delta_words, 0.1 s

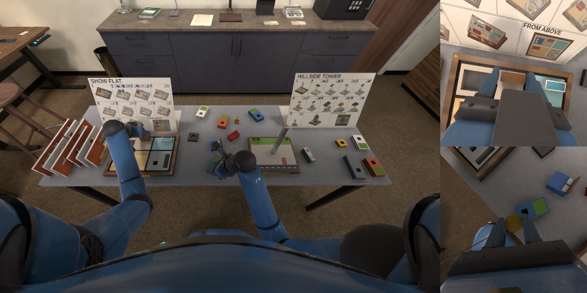R -24 630 310, -45 84 31, 56 0 83, 36. L -414 664 529, 0 83 55, 100 0 0, 60. Base. Head 0 56. Camera 740, 0 83 56, 100 0 0

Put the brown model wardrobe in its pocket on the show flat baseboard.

R right 0 close 10 L up 7 near 1 B500500500
